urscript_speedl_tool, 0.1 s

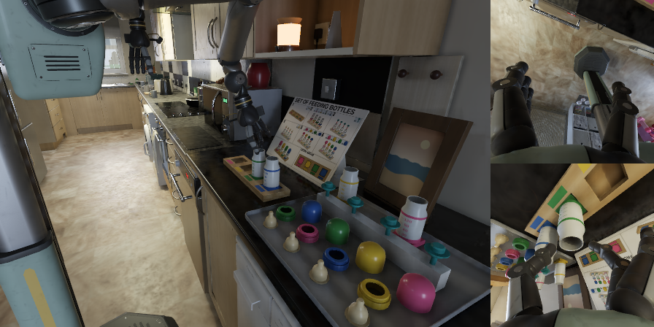R 47 277 861, 33 94 -10, 27 1 96, 51, tips 0 -35 145, 23 99 132, 0 34 146, -23 101 131. L -411 32 1103, 0 100 1, 63 1 -77, 126, tips 0 76 145, 23 -74 147, 0 -74 147, -23 -74 147. Base. Camera 1331, 0 37 93, 100 0 0

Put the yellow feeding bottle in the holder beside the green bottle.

speedl(in_tool([-0.074, -0.019, -0.038, 0.00, 0.00, 0.00]), a=5) # right
rq_move(150) # right
set_thumb([0.000, 0.000, 0.000]) # right
set_index([0.000, 0.000, 0.000]) # right
set_middle([0.000, 0.000, 0.000]) # right
set_ring([0.000, 0.000, 0.000]) # right
speedl(in_tool([-0.004, -0.002, 0.000, 0.00, 0.00, 0.00]), a=5) # left
rq_move(0) # left
set_thumb([0.000, 0.000, 0.000]) # left
set_index([0.000, 0.000, 0.000]) # left
set_middle([0.000, 0.000, 0.000]) # left
set_ring([0.000, 0.000, 0.000]) # left
set_base([0.000, 0.000, 0.00])
